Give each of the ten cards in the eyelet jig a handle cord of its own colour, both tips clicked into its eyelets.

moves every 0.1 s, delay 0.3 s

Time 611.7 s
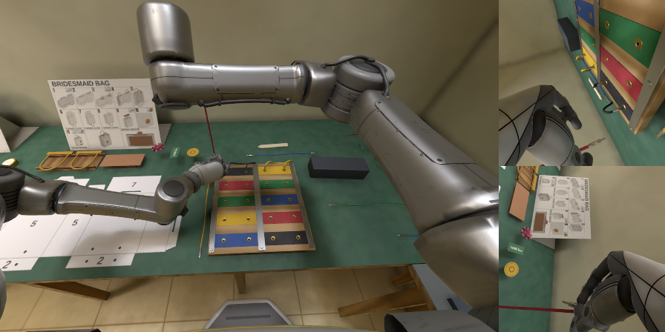C548 R462565374538581546423500564000t518543623i520558624m507549568r489547560e549544337 L464625366479538590403500477023t515476622i517423624m506453580r489456571e371576299 E498549

Rt501511495 L501503519t501495500i500505500
L499501514t501495500i500505500e503497505
L499499509t501495500i501505500e501495504
L500499505t501495500i501506500
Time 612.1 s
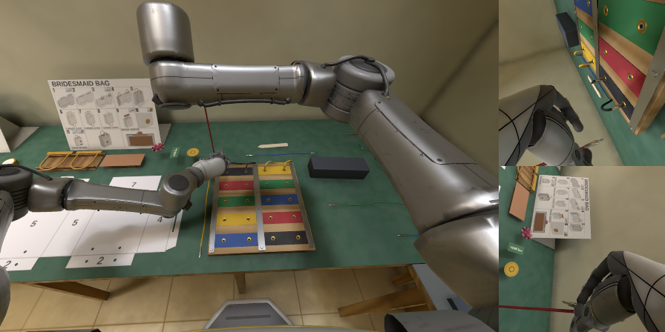C548 R462565374538581546423500564000t518543623i520558624m507549568r489547560e548544337 L465627373479538590403502477014t516471622i518429624m506453580r489456571e373577300 E498549

Lt501495500i501506500
L501499500t501495500i500506500
Lt501495500i500506500
Lt501495500i500506499
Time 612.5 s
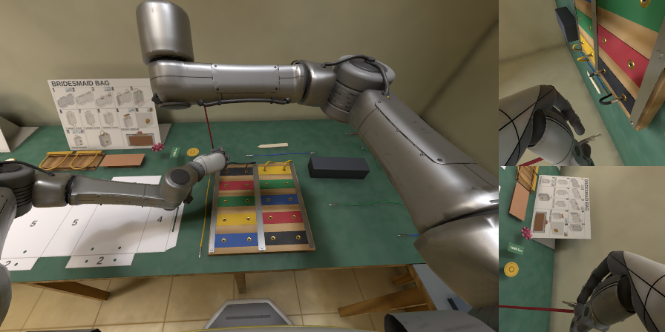C548 R462565374538581546423500564000t518543623i520558624m507549568r489547560e548544337 L465628378479538590403502477003t517464622i519436624m506453580r489456571e374576302 E498549

Lt501495500i501505499
Lt500499500i500502499
Lt500496498i501505498m500500499r500500499
Lt501492496i502508495m500500496r500500497
